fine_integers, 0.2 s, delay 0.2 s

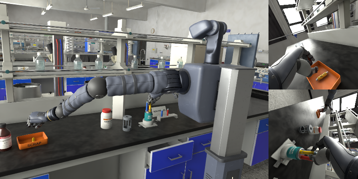R 520 80 971, 57 9 -81, -14 99 1, 1, tips 15 35 124, 16 58 125, 6 45 63, -10 43 56, -21 42 51. L 451 845 909, 47 32 -82, -12 -90 -42, 12, tips 15 -28 124, 15 -66 125, 7 -43 74, -10 -40 66, -22 -39 59. Base. Camera -737 733 1372, 90 -37 -21, -37 -93 5
51951,7994,97131,-1707,25187,709,136,1466,3510,12370,1584,5774,12520,641,4518,6297,-1009,4310,5617,-2148,4209,5135,45069,84489,90928,-26534,3140,-6263,1167,1485,-2783,12438,1487,-6581,12548,670,-4319,7403,-985,-4031,6586,-2167,-3895,5919,0,0,0

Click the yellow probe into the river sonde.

52050,7727,95871,-1706,25252,669,0,1854,5641,11587,2007,3532,11560,631,4477,6242,-1020,4324,5582,-2148,4155,5101,45129,84492,90902,-26536,3142,-6255,1201,1497,-2768,12441,1472,-6545,12539,660,-4352,7358,-992,-4101,6539,-2118,-3921,5885,15,-1,0
